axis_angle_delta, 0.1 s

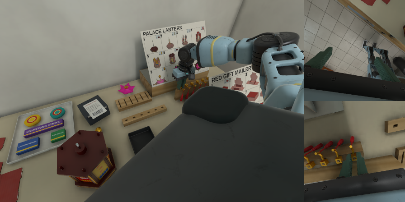R 438 -601 881, 3 -2 -100, 33 94 -1, 13. L 279 403 1147, 0 0 -100, 0 -100 0, 110. Base. Head -45 46. Camera 125 -57 1393, 49 -49 -72, -71 -71 0

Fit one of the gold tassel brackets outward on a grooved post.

right position: 0.0 0.0 0.4; rotation: 0.38 0.85 0.36 0.1; gripper: 1.0
base: 0.0 0.0 0.0
